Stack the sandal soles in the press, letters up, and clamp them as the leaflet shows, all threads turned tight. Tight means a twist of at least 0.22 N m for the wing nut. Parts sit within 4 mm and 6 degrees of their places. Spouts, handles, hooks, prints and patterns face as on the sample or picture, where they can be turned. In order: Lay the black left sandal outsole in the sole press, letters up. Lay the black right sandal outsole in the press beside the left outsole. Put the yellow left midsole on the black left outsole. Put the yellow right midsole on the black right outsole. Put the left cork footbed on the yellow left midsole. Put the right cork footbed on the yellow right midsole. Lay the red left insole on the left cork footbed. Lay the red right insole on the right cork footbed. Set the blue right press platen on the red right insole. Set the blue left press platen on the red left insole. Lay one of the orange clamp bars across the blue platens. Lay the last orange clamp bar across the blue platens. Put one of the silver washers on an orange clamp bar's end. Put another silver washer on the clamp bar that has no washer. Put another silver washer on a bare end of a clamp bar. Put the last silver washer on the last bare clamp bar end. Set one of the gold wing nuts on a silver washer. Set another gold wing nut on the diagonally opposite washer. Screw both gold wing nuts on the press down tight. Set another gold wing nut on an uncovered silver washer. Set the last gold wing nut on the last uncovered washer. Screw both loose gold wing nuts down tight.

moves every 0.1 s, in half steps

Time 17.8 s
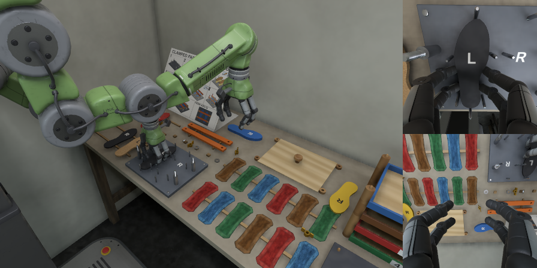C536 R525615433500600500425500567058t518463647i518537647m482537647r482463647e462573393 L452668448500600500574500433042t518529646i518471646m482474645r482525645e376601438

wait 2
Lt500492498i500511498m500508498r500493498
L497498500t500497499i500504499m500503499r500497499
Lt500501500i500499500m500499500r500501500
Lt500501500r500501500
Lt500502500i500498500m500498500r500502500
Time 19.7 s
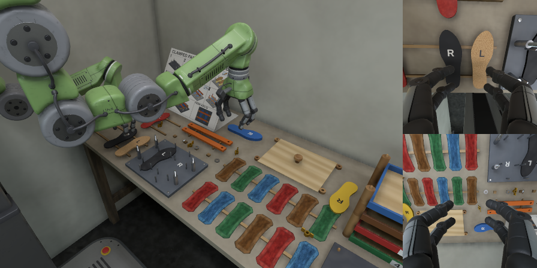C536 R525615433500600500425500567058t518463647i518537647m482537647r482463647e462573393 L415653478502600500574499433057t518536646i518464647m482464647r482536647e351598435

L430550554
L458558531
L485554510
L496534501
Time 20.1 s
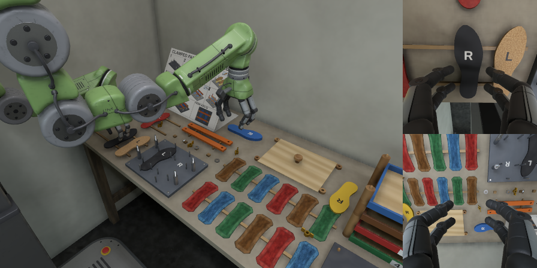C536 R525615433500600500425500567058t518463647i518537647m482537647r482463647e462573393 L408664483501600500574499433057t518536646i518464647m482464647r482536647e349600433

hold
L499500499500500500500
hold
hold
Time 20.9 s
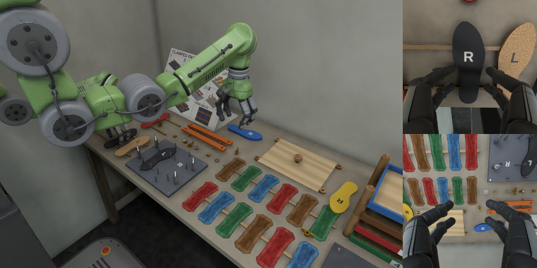C536 R525615433500600500425500567058t518463647i518537647m482537647r482463647e462573393 L407669483500600500574500433057t518536646i518464647m482464647r482536647e349602433

L499516499
L497510500
hold
hold
hold
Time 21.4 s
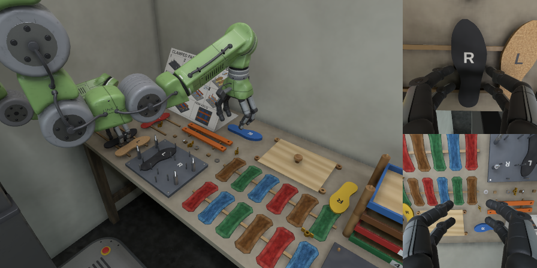C536 R525615433500600500425500567058t518463647i518537647m482537647r482463647e462573393 L407671483500600500574500433057t518536646i518464647m482464647r482536647e349602433

L499500499t500495500i500506500m500506500r500494500
L499502499t500489500i500512500m500511500r500489500
Lt500488500i500512500m500512500r500488500
Lt500499500i500503499m500503499r500498499
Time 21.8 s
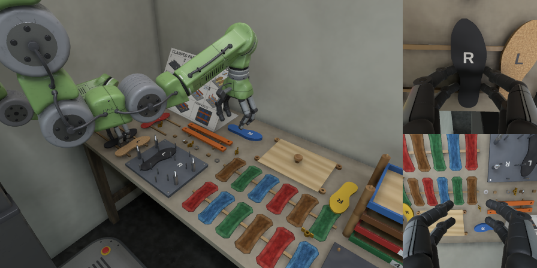C536 R525615433500600500425500567058t518463647i518537647m482537647r482463647e462573393 L407671483500600500574500433045t518530647i518469648m482473647r482527647e349602433

Lt500496498i500509497m500505498r500495498
Lt500491497i500516495m500511496r500489496
Lt500488497i500517495m500513496r500486496
L500494500r500488497
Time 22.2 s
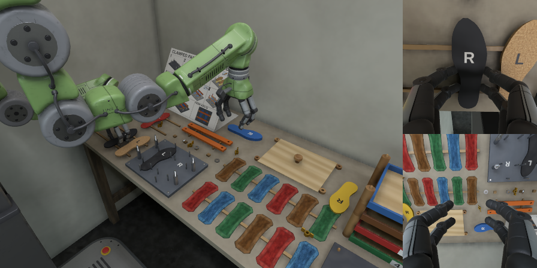C536 R525615433500600500425500567058t518463647i518537647m482537647r482463647e462573393 L407671483500600500574500433042t518529646i518471646m482475645r482526645e349602433

L499470499i500515496
L500440497
L512414489
L530404473
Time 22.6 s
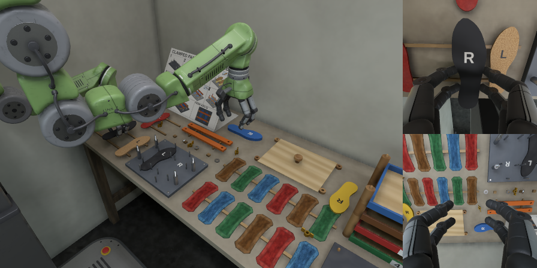C536 R525615433500600500425500567058t518463647i518537647m482537647r482463647e462573393 L409657481500600501574500433042t518529646i518471646m482475645r482526645e348599433

L557424452
L580454434
L591478425
L595492421
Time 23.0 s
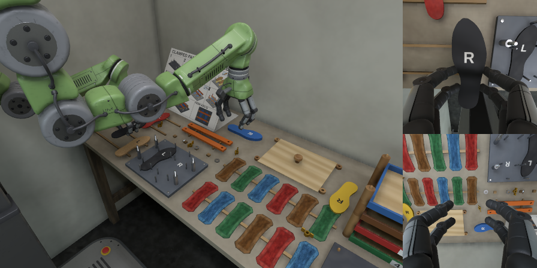C536 R525615433500600500425500567058t518463647i518537647m482537647r482463647e462573393 L426648467499600501574501433042t518529646i518471646m482475645r482526645e355597437

L595498421
L595500421
L595498421
L594498419
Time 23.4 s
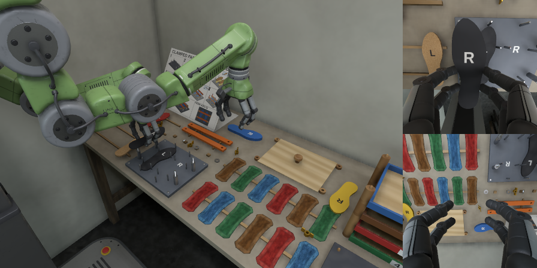C536 R525615433500600500425500567058t518463647i518537647m482537647r482463647e462573393 L447648450499600501574502433042t518529646i518471646m482475645r482526645e370597438

L594500419
L594502422
L583516431
L569532442
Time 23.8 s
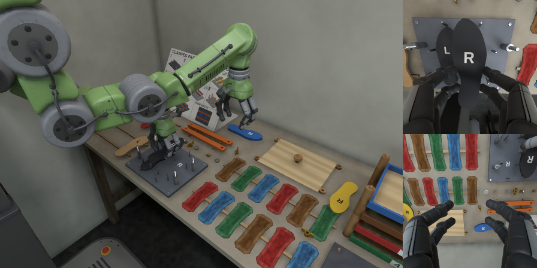C536 R525615432500600500425500567058t518463647i518537647m482537647r482463647e462573393 L466651435498600501574502433042t518529646i518471646m482475645r482526645e388594435

L539544466
L513546488
L499530499499498496500
hold
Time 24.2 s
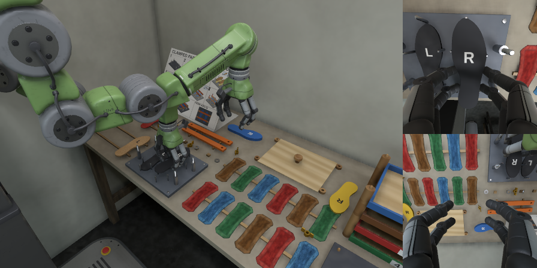C536 R525615433500600500425500567058t518463647i518537647m482537647r482463647e462573393 L470659432500600500575501434042t518529646i518471646m482475645r482526645e393595433

L497500500
hold
L500500500
L499506501
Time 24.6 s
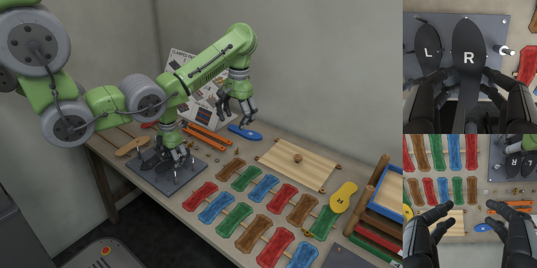C536 R525615432500600500425500567058t518463647i518537647m482537647r482463647e462573393 L470659432500600500575500434042t518529646i518471646m482475645r482526645e393595433

L499514501
L497524500
L497534500
L496534501
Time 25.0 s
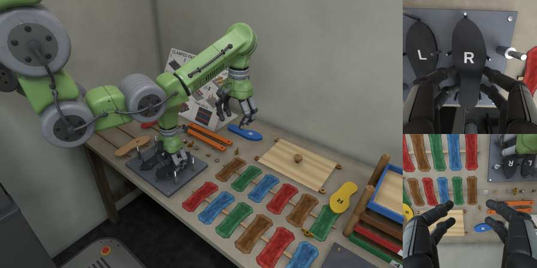C536 R525615433500600500425500567058t518463647i518537647m482537647r482463647e462573393 L470666432500600500575500434042t518529646i518471646m482475645r482526645e393596433

L497528500
L497516500
hold
hold
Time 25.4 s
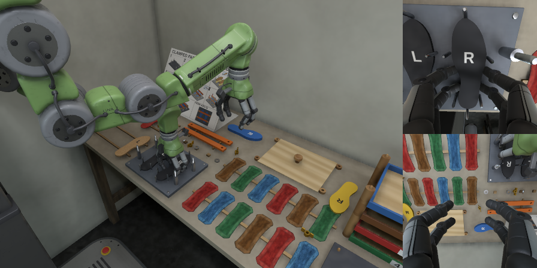C536 R525615432500600500425500567058t518463647i518537647m482537647r482463647e462573393 L470668432500600501575500434042t518529646i518471646m482475645r482526645e393597433

Lt500495499i500508499m500505499r500495499
L496500498t500499500i500500501m500500501r500499500
Lt500501500i500499500m500499500r500501500
L496500501t500501500i500498500m500498500r500501500
L496498501t500502500i500498500r500502500
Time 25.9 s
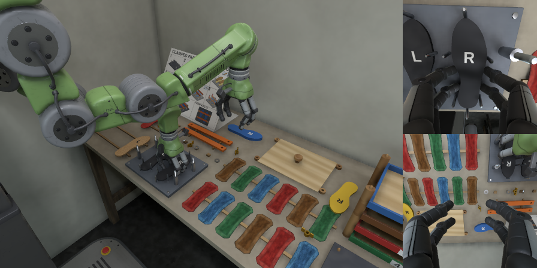C536 R525615432500600500425500567058t518463647i518537647m482537647r482463647e462573393 L470668432500600500575500434046t518531646i518469646m482473646r482528646e393597433

L496492501t500502500i500497500m500498500r500502500
L497468500t500505500i500494500m500493500r500508500
L496438501499498499500i500495500m500493501
L485412513500486500500t500503500i500497500m500493501r500506501
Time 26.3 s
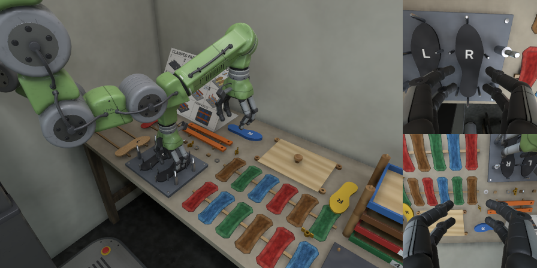C536 R525615433500600500425500567058t518463647i518537647m482537647r482463647e462573393 L470659432501600500576499435056t518536646i518464646m482467646r482534646e392596434

L469404528500470500500
L443428553499452501500
L419466577500436503500
L410496588500424503500
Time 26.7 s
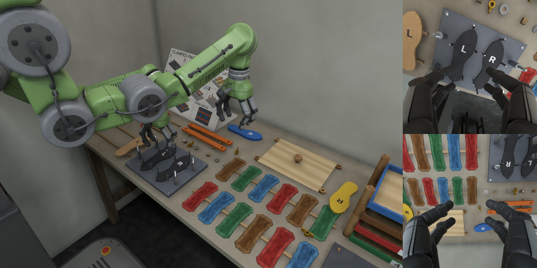C536 R525615432500600500425500567058t518463647i518537647m482537647r482463647e462573393 L457647445501600500595499469056t518536646i518464646m482464647r482536647e382596437

L412510588500420503500
L415516586500418503500
L417518581501418501500
L419518577501420501500
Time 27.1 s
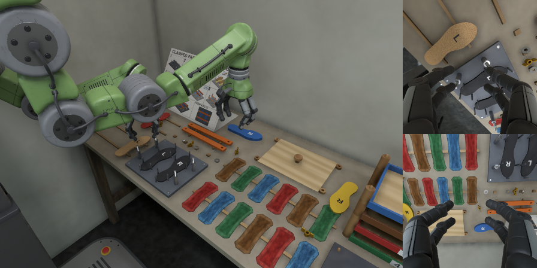C536 R525615433500600500425500567058t518463647i518537647m482537647r482463647e462573393 L439650463501600499596499528056t518536646i518464646m482464647r482536647e368601440

L420516576500420503500
L422516575500418503500
L423516573501418501500
L423516573501420501500
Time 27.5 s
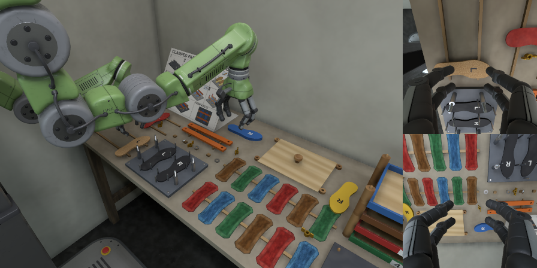C536 R525615433500600500425500567058t518463647i518537647m482537647r482463647e462573393 L423653479501600499563500577056t518536646i518464646m482464647r482536647e359604439

L423516573501420501500
L425516575500418503500
L422516575500418503500
L419516574501420501500
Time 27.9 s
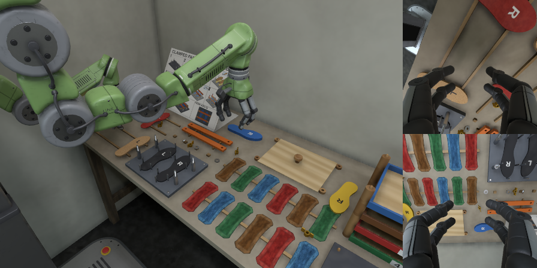C536 R525615433500600500425500567058t518463647i518537647m482537647r482463647e462573393 L407656495501600499509501600056t518536646i518464646m482464647r482536647e355606439

L412516573501420501500
L402518571501418501500
L395518569503420503500
L390518566500424503500
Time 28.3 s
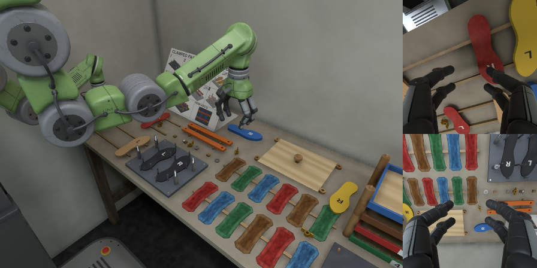C536 R525615433500600500425500567058t518463647i518537647m482537647r482463647e462573393 L386660510501600499452501588056t518536646i518464646m482464647r482536647e354607440

L388518567500430503500
L394518564501450501500
L404516558501470501500
L422514545503486503500
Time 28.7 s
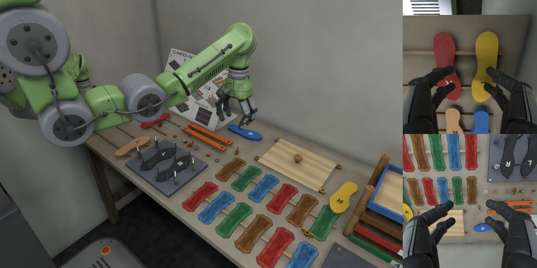C536 R525615433500600500425500567058t518463647i518537647m482537647r482463647e462573393 L365664523501600499426502567056t518536646i518464646m482464647r482536647e353608447

L441508533
L469504517501498501500
L488500505
hold
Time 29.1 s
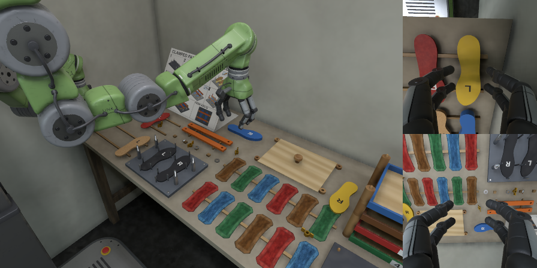C536 R525615433500600500425500567058t518463647i518537647m482537647r482463647e462573393 L360665527501600500425501567056t518536646i518464646m482464647r482536647e352608450

hold
L499508496
L499516493
L500520494501502501500
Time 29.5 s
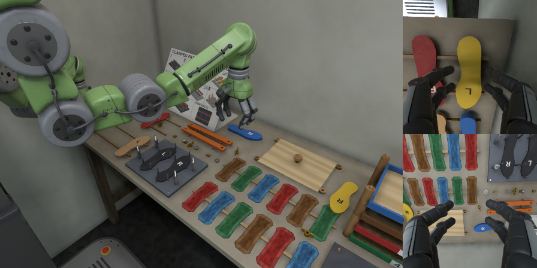C536 R525615433500600500425500567058t518463647i518537647m482537647r482463647e462573393 L360667526500600500425500567056t518536646i518464646m482464647r482536647e352608449

L500518497
L499514499500500500500
L499510499
hold
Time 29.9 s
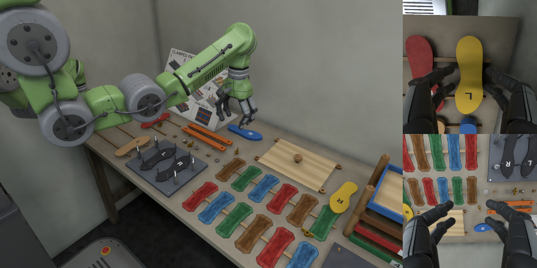C536 R525615433500600500425500567058t518463647i518537647m482537647r482463647e462573393 L360670526500600500426500567056t518536646i518464646m482464647r482536647e352609449

hold
hold
L499500499t500494500i500505500m500506500r500494500
Lt500489500i500511500m500511500r500489500
L499500499t500488500i500512500m500512500r500488500
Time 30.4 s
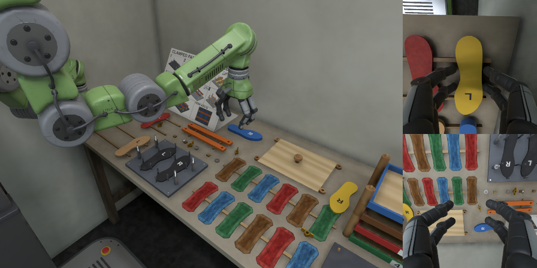C536 R525615433500600500425500567058t518463647i518537647m482537647r482463647e462573393 L360670526500600500426500567043t518529647i518470646m482469647r482532647e352609449

Lt501500500i500501500m500501500r500498500
Lt500500499i500502499m500507498r500493498
Lt500495498i500508498m500514496r500487496
Lt500491497i500513496m500517495r500483495
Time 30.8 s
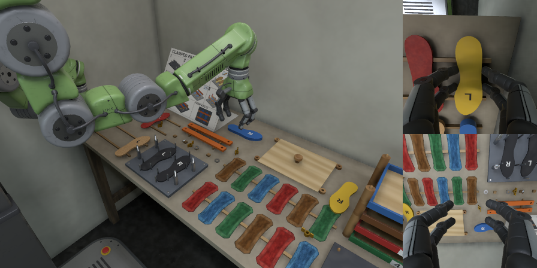C536 R525615433500600500425500567058t518463647i518537647m482537647r482463647e462573393 L360671526500600500426500567037t518527646i518474646m482470647r482530647e352609449

L502496496
L511474488i500510497
L523452477
L548440458
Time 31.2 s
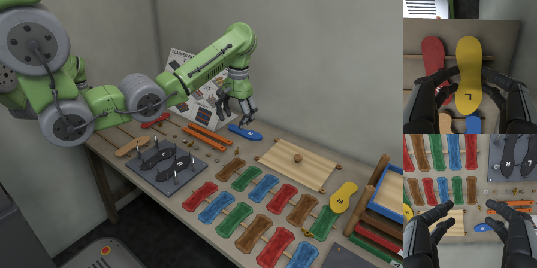C536 R525615433500600500425500567058t518463647i518537647m482537647r482463647e462573393 L363664522500600501426500567035t519526645i518475645m482471646r482529646e352608447

L574442442
L597456441
L611474447
L615486446
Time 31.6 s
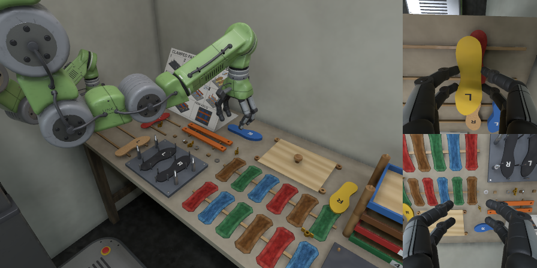C536 R525615432500600500425500567058t518463647i518537647m482537647r482463647e462573393 L385656510499600501426499567035t519526645i518475645m482471646r482529646e353607441

L613488443
L606490433
L600490422
L593488412
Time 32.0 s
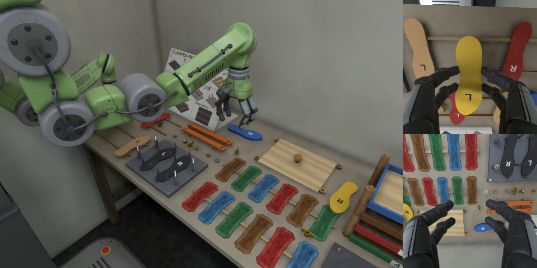C536 R525615433500600500425500567058t518463647i518537647m482537647r482463647e462573393 L408654495499600501426499567035t519526645i518475645m482471646r482529646e356608440

L589488408499500499500
L587490405
L587490405
L587490405
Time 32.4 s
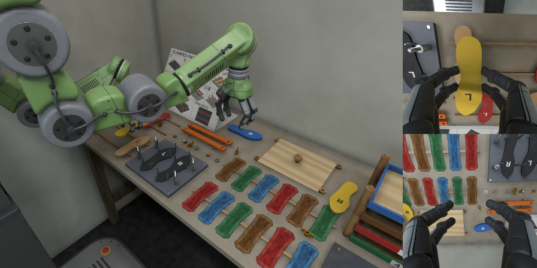C536 R525615433500600500425500567058t518463647i518537647m482537647r482463647e462573393 L426651475499600501426499567035t519526645i518475645m482471646r482529646e360608440

L585490406
L585490406
L584492404
L578504413
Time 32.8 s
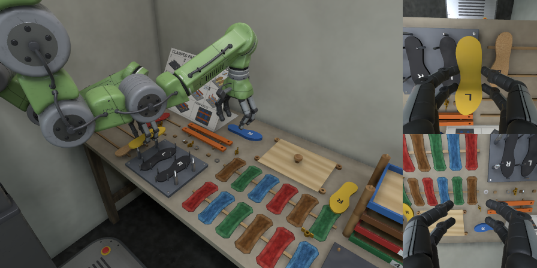C536 R525615433500600500425500567058t518463647i518537647m482537647r482463647e462573393 L445650455499600501426499567035t519526645i518475645m482471646r482529646e370607439

L565522426
L538540456
L514546482
L500532497
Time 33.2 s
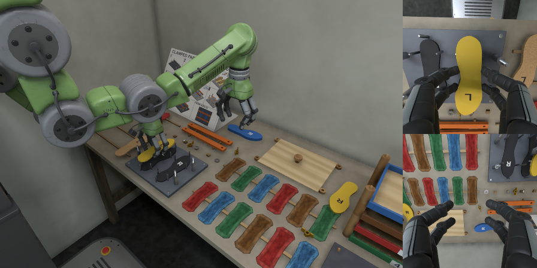C536 R525615432500600500425500567058t518463647i518537647m482537647r482463647e462573393 L452658447499600500426499567035t519526645i518475645m482471646r482529646e377607438

hold
hold
hold
L501504504
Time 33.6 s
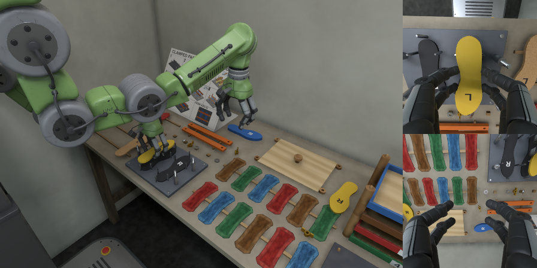C536 R525615433500600500425500567058t518463647i518537647m482537647r482463647e462573393 L452659447500600500426500567035t519526645i518475645m482471646r482529646e376608438

L504506507499502499500
L501504504
L499504501
L496516501
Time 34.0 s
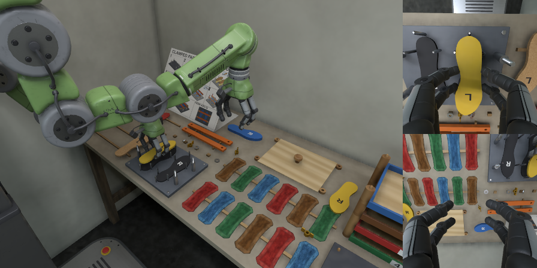C536 R525615433500600500425500567058t518463647i518537647m482537647r482463647e462573393 L453661448500600499426500568035t519526645i518475645m482471646r482529646e377608438

L497530500
L497534500
L497528500
L497516500
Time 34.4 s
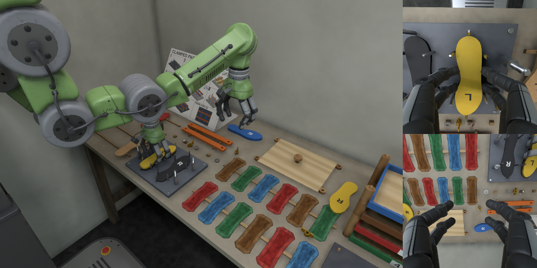C536 R525615432500600500425500567058t518463647i518537647m482537647r482463647e462573393 L453667448500600500426500568035t519526645i518475645m482471646r482529646e376609438

hold
hold
R481516514 L497498500t500496499i500507498m500511497r500488497
R466536531 Lt500499499i500502499m500504499r500496499
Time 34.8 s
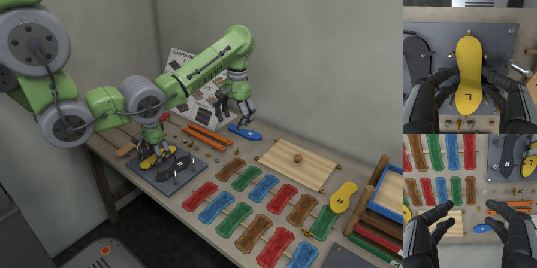C536 R523618435500600500425500567058t518463647i518537647m482537647r482463647e462574393 L453668448500600500426500568035t519526645i518475645m482471646r482529646e376609438

R455548540 Lt500501500i500499500m500499500r500501500
R449552542 L497498500t500501500i500499500m500499500r500501500
R454548538 L497496500t500502500i500498500m500498500r500501500
R463538530 L499490499t500502500i500498500m500498500r500502500
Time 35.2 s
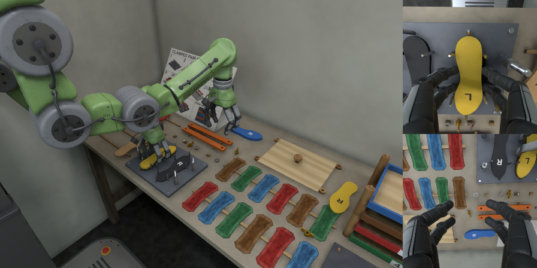C536 R514628443500600500425500567058t518463647i518537647m482537647r482463647e456582395 L453667448500600500426500568040t519528645i518473645m482468646r482532646e376609438

R479520516 L499466499t500506500i500493500m500495500r500505500
R493506504 L496440504t500506501i500493501m500495500r500505500
L482420524t500506501i500494501m500497500r500503500
L464416550i500496501
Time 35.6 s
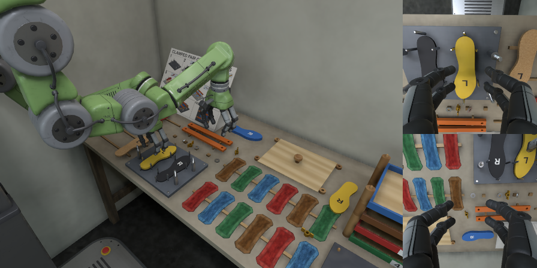C536 R513630444500600500425500567058t518463647i518537647m482537647r482463647e455584395 L450654452501600500426501568053t519535646i518466646m482464646r482536646e376607438

L450438579
L437464601
L431482609
L430490611
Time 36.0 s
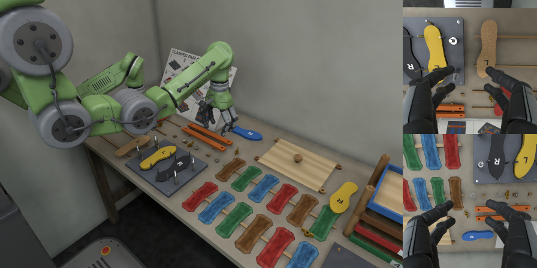C536 R512630445500600500425500567058t518463647i518537647m482537647r482463647e455584395 L438646473501600499426502568055t519535646i518465646m482464646r482536646e370606442

R497498500 L427492610
L428492609
L430494608
L434494604
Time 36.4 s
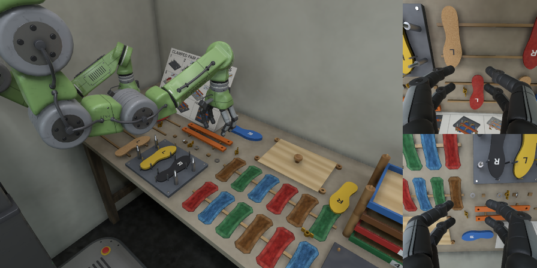C536 R512630445500600500425500567058t518463647i518537647m482537647r482463647e455584395 L423645496501600499426502568055t519535646i518465646m482464646r482536646e367604447

Re501502501 L442494591e498482528
L453496571
L472498538
hold
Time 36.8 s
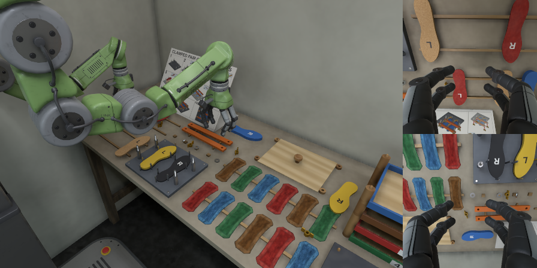C536 R512630445500600500425500567058t518463647i518537647m482537647r482463647e455584395 L415644508500600499426501568055t519535646i518465646m482464646r482536646e366602452

hold
L499498499
hold
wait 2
R496498498
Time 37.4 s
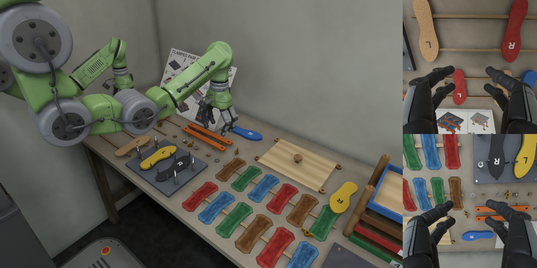C536 R512630445500600500425500567058t518463647i518537647m482537647r482463647e455584395 L415644508500600499426500568055t519535646i518465646m482464646r482536646e366602452

hold
hold
hold
R499498499 B501498500
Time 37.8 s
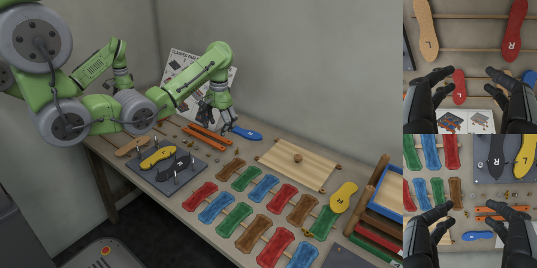C536 R512630445500600500425500567058t518463647i518537647m482537647r482463647e455584395 L415644508500600500426500568055t519535646i518465646m482464646r482536646e366602452

B503492500
B507482500
R504500496 B512472501
B515464501
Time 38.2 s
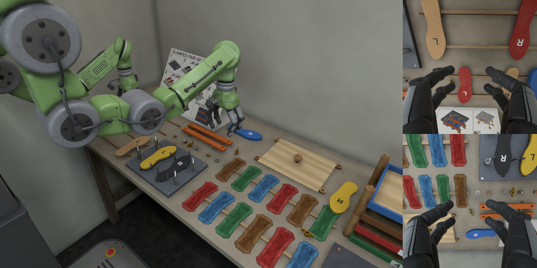C536 R520629442501600500425501566058t518463647i518537647m482537647r482463647e462584393 L423644506501600499426501567055t519535646i518465646m482464646r482536646e373602450

B518456500
B521450500
B523444501
B524441501
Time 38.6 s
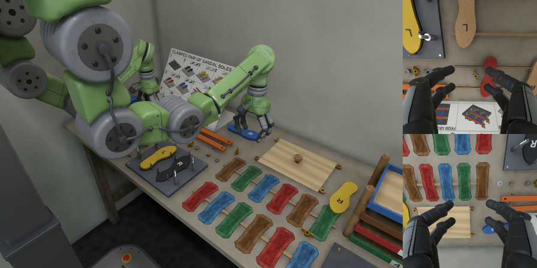C536 R544630434500600500425500566058t518463647i518537647m482537647r482463647e484584386 L447644497500600499426501567055t519535646i518465646m482464646r482536646e395602442

B525439501
B526438501
B526438501
B525440501
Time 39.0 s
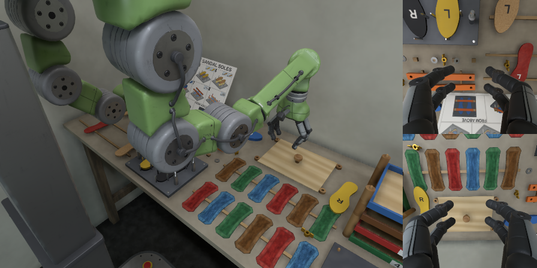C536 R572630425500600500425500566058t518463647i518537647m482537647r482463647e511584376 L474644488500600500426500567055t519535646i518465646m482464646r482536646e422602433

B523443501
B521448501
B519454500
B516461500
